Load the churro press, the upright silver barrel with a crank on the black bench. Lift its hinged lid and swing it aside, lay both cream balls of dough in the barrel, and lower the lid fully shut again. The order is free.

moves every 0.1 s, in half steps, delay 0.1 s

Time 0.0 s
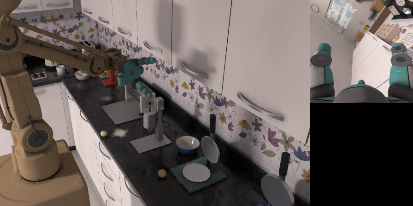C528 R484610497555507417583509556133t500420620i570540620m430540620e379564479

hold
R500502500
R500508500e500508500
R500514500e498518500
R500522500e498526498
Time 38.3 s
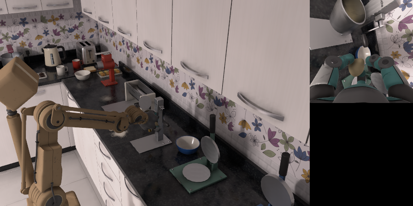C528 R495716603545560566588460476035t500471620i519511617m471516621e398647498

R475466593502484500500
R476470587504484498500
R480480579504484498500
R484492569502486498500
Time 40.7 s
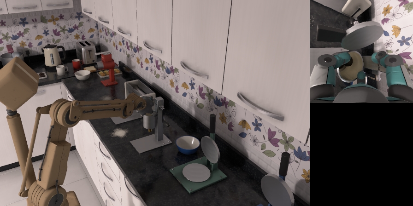C528 R489715634534559574591459491058t500461619i533519619m464521619e406653513

R493486490t500496501m496502500
R485472479i501501500
R479470477494506494500t500499500m500500501
R475478483489512487500t500501500m503498500
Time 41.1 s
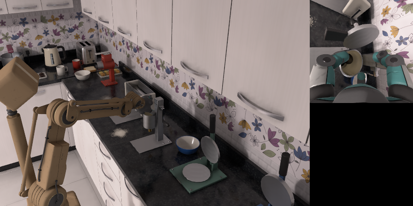C528 R486710630536560572590458490064t500458620i534520619m461522619e403650509

R471486488485516483500
R470490490481518481500m503498500
R468492492479520479500
R466494494481520479500
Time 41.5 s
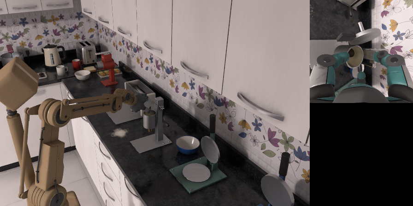C528 R479708628553562558582444486061t500459620i535520619m464521620e397649507

R466494494481520479500
R466496494479520479500
R468496498479518479500
R470496502481518477500
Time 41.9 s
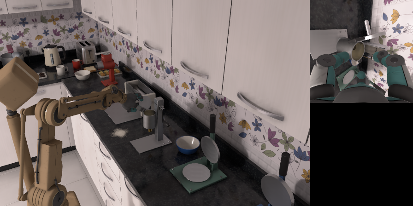C528 R472707627569560540569430484060t500459620i535520619m465520620e394649509

R472498507481520477500
R473500511479520479500
R477502515479520479500
R479502517481520479500
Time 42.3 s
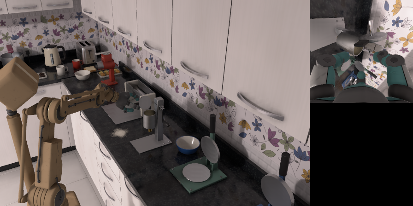C528 R466707629583551520554417487060t500459620i535520619m465520620e393652518

R479502521481520479500
R481502523481520479500
R487504525481518481500
R491506522481518481500
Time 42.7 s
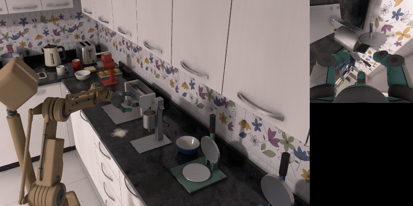C528 R463707634592539501539408493060t500459620i535520619m465520620e392659531

R495506518485516483500
R499508516487514485500
R509512518490508491500
R519516523496504496500
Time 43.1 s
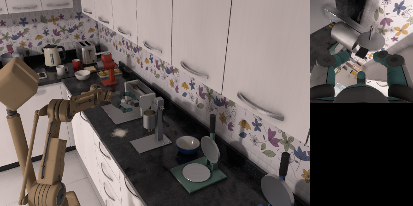C528 R463709638595529489529404499060t500459620i535520619m465520620e393667541

R523516517
R520512509
R512506503
hold
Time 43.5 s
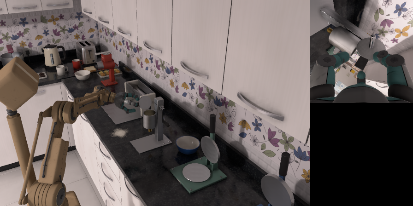C528 R467712641595528488528404499060t500459620i535520619m465520620e395670545

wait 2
Rt500504500i497498500m503498500
Rt500507500i494497500m506496500
Rt500510500i491495500m509495500
Rt500511500i490494500m511494500
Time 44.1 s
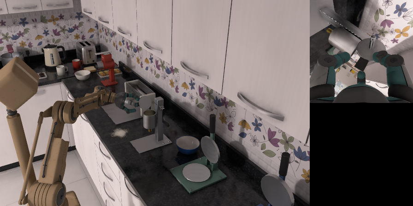C528 R467712641595528488528404499053t500464620i532519620m468519620e395670545

Rt500512500i489494500m511494500
Rt500512500i489494500m512493501
Rt500513499i488493502m512493501
Rt500512500i488493501m512493500
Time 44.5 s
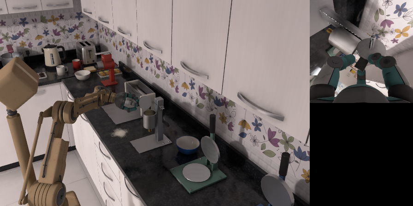C528 R467712641595528488528404499028t500477620i522512621m478512621e395670545

Rt500504498i493496498m507496498
Rt500505497i491495494m510494496
Ri492495496m509495495
Rt500504497i492495496m510494494
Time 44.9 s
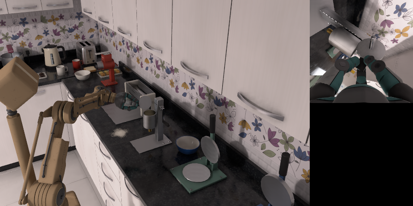C528 R467712641595528488528404499013t500485618i515508621m484509623e395670545

R500498496504500502500i491495496m511493494
R502496496510502505500t500502498i491495495m512493493
R504494492518502509500
R507494490523500513500
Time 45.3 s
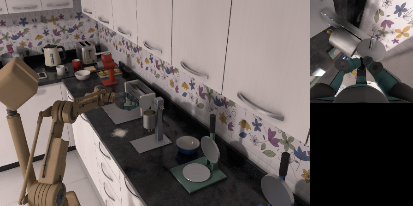C528 R467712640594533490532406492009t500488616i512507621m484509623e395668543

R507494486527500515500
R507494486529502516500
R509494486531502516500
R509496484533502518500
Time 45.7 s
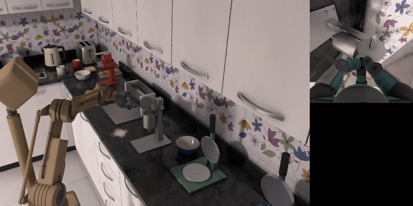C528 R468711638590544498542413475008t500488615i512507621m485509623e395662536

R509496484533502518500
R509498484533502518500
R509500486531502518500
R509500486531502518500
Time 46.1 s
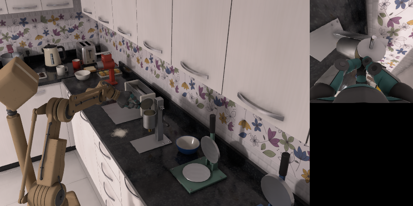C528 R470710635583554510553428455008t500488615i512507621m485509623e396657527

R509502486531502518500
R509502486531502518500
R509504486531502518500
R509504486531502518500
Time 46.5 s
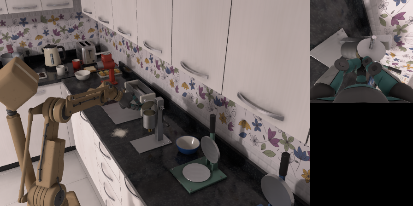C528 R471711632575561526562451438008t500488615i512507621m485509623e396653519

R509506486531502518500
R509506488533502518500
R509508488531502520500
R507510488531500520500
